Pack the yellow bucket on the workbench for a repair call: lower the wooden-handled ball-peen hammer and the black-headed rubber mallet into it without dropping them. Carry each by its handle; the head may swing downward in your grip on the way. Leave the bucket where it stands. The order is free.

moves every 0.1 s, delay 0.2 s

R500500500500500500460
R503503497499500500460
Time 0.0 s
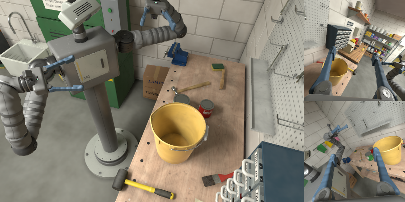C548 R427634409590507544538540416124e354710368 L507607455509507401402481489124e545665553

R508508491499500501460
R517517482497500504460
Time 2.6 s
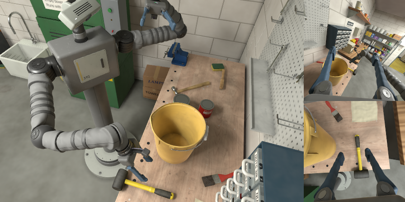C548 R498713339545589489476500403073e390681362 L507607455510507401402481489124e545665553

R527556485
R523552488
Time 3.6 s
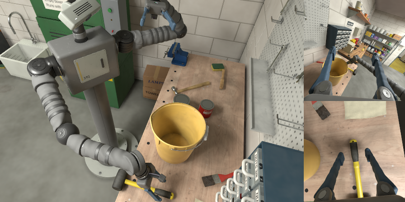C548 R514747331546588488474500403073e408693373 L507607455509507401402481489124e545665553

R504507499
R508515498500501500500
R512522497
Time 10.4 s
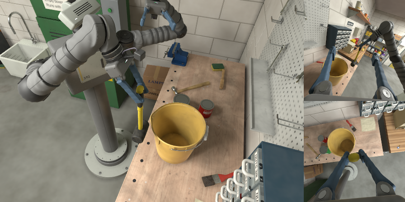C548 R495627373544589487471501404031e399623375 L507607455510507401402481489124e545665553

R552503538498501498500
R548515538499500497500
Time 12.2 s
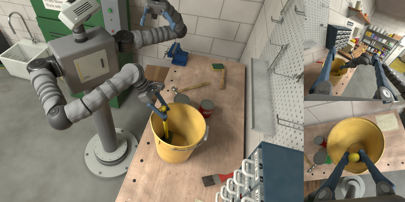C548 R518689399557580482470500405031e412660371 L507607455509507401402481489124e545665553

hold
R500499500
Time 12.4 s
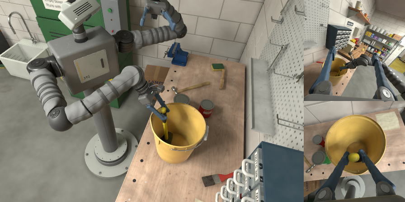C548 R518691399557580482470500405031e412662371 L507607455509507401402481489124e545665553

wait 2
R500501500
R499504500
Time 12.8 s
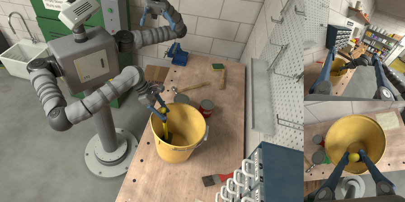C548 R518691399557580482470500405031e412662371 L507607455509507401402481489124e545665553

R499506500
R499506500
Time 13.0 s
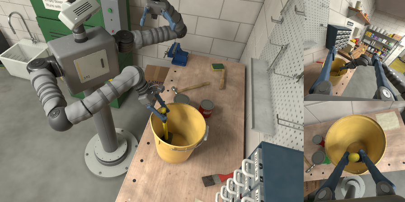C548 R518692399557580482470500405031e412662371 L507607455509507401402481489124e545665553

R500506500
R500506500e499499499
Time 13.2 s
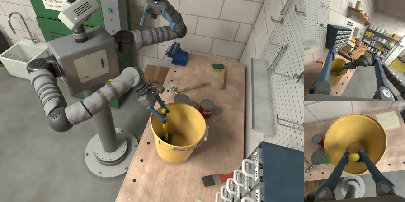C548 R518693399557580482470500404031e411663370 L507607455509507401402481489124e545665553

R500507500e498496499
R500506500e497494499
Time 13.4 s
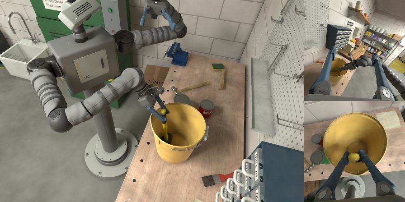C548 R518694399557580482470500404031e411664370 L507607455509507401402481489124e545665553

R499506501
R499506501
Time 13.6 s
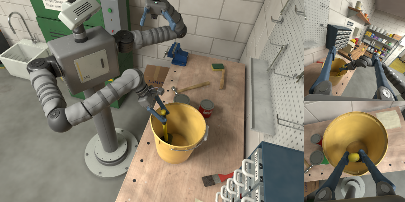C548 R518695399557580482470500405031e411663370 L507607455509507401402481489124e545665553

R500499500
hold
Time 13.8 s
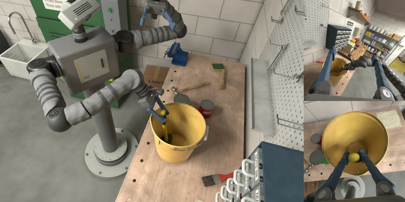C548 R518696399558580482470500405031e410662370 L507607455509507401402481489124e545665553

hold
hold
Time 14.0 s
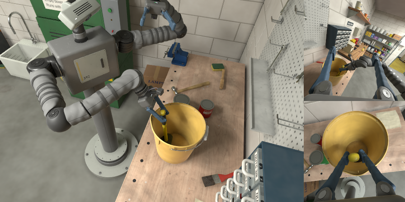C548 R518696399558580482470500405031e410662370 L507607455509507401402481489124e545665553

hold
hold
R493501503
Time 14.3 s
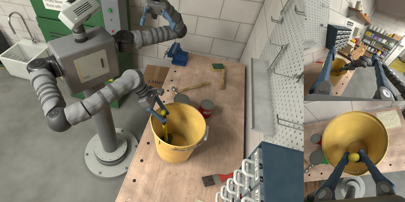C548 R518696399557580482470500405031e410662370 L507607455509507401402481489124e545665553

R487502505
R482504506
R482504506
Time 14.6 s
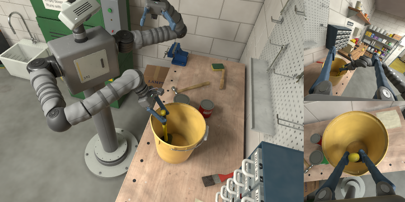C548 R518696399557580482470500405031e410662370 L507607455509507401402481489124e545665553

R487504505
hold
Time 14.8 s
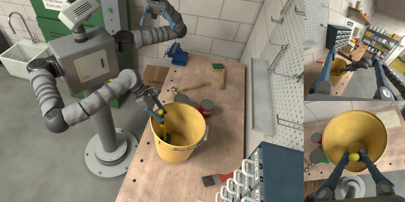C548 R515696400559579482470500405031e408663368 L507607455509507401402481489124e545665553

hold
hold
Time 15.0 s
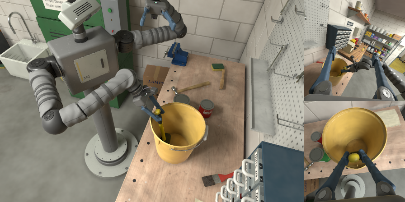C548 R512696401559579482470500405031e406663367 L507607455509507401402481489124e545665553

R500499500500500500500
hold
hold
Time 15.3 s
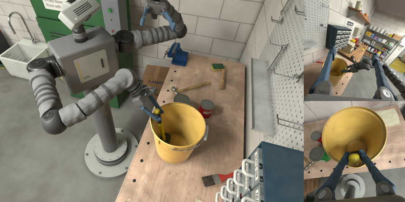C548 R512696402559579482470500405031e406662367 L507607455509507401402481489124e545665553

hold
hold
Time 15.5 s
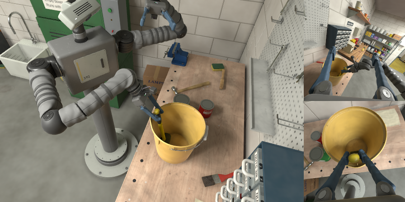C548 R511696402559579482470500405031e406662367 L507607455509507401402481489124e545665553

R500499500500500500527
R500500500
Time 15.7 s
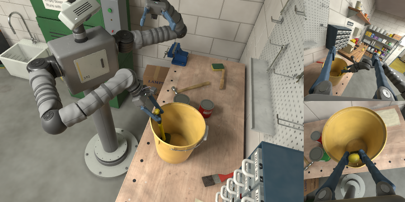C548 R512696402558579482470500405031e406662367 L507607455509507401402481489124e545665553

hold
hold
hold
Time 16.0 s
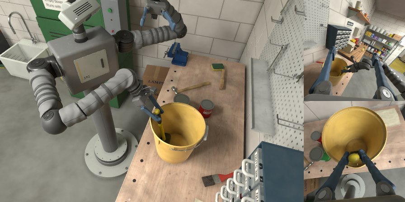C548 R512696401558579482470500405031e406662367 L507607455509507401402481489124e545665553

hold
hold
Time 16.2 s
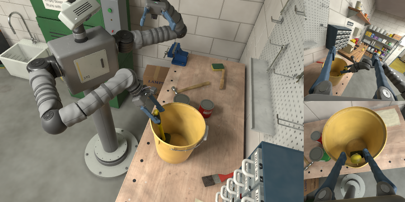C548 R512696402558579482470500405058e406662367 L507607455509507401402481489124e545665553

hold
R495495502501500502500 L507505503502500500460
R489488503 L516512506504500500460
R481476506 L530520509507499499460
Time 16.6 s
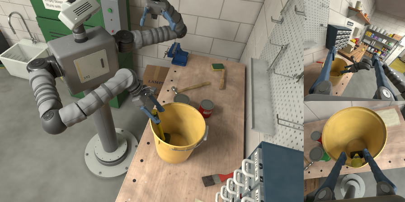C548 R512696402558579482470500405058e406662367 L507607455509507401402481489124e545665553

R475467508 L541527511511498499500
R467460509501502502500 L549533513515495499460
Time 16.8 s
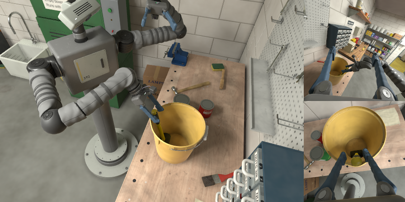C548 R510695402557580482470500405058e406661367 L510608456509509401402481489124e544667553

R461458508502503505500 L553535515518493499476
R455460504503505507500 L554535515520491499500
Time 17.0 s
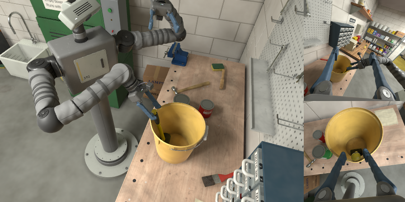C548 R506689403557580482470500405058e403657366 L516612458510514402402483488092e544673553

R451464498503506509500 L552534515522489499500
R448470494503506509500 L549533516522488500500
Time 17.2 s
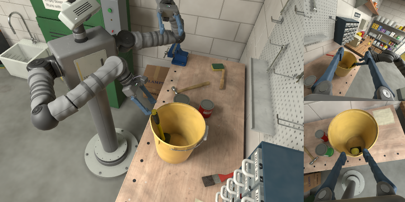C548 R499682404556581482469500405058e400651366 L525619461513524404403484483068e543676555

R449476491504506509500 L546532516522488501500
R454481489504505508500 L544531516521489502500
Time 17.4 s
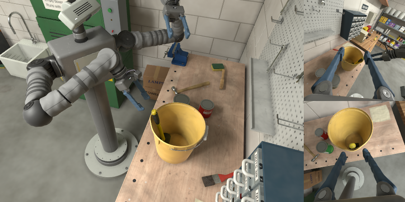C548 R491675404551584481465500406058e396645365 L535625464518536408404487476068e542675558

R461486490503504506500 L542530516521489503500
R471489492502502504500 L540530517521488504500
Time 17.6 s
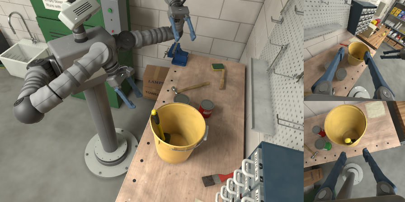C548 R481670402546587481462500407058e390640364 L543631467524548415406489468068e540672562

R480492495501501503500 L538529518520488504500
R489496497 L537530518519487505500
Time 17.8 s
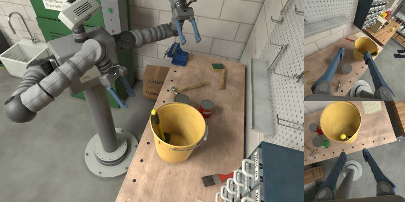C548 R474667400542589482460500409058e384637363 L551636470528558424408492461068e538668565

L536530519518487506500
L535531520518486507500
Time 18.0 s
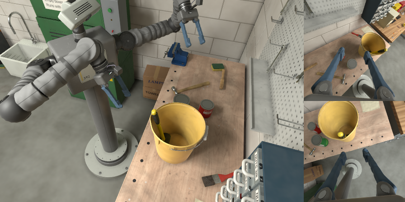C548 R470666399541590482459501409058e381636363 L557641473531568434412494453068e537662568

L533531521517485508500
L533532522515484508500
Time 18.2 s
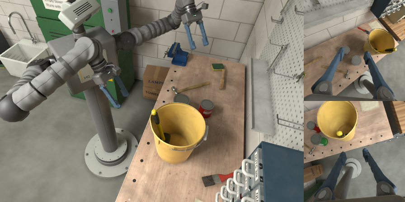C548 R469665399540590482459500409058e380636363 L564647477532576444416496446068e535658570

L532533524513483508500
L531535525509481506500
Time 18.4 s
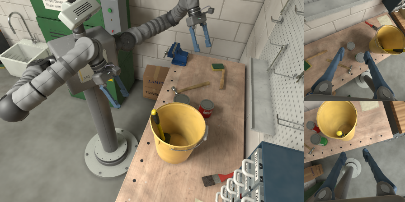C548 R469665399540590482459500409058e380636363 L570652481532584456421498439068e534653571

L530536526506480503500e510535492
L524532522503482501500e518559480
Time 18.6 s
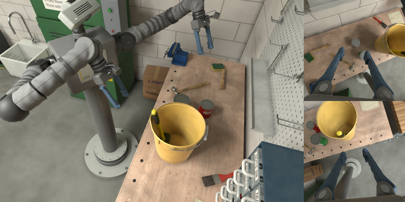C548 R469665399540590482459500409058e380636363 L575658485531589466428499431068e533650571

L517527516501485500500e516558478
L512523512500487500500e508543486
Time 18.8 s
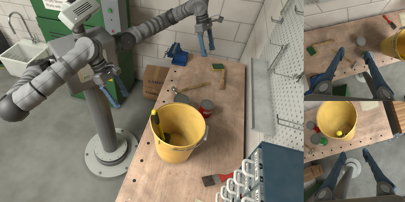C548 R469665399540590482459500409058e380636363 L581665490532591474437500422068e534654570

L510523514500488500500e500526499
L511524516500487500500e495517507
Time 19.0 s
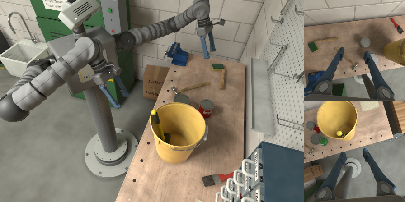C548 R469665399540590482459500409058e380636363 L585670494534591477445500417068e538666566

L511526516500486500500e493512511
L511527517501485500500e492511513
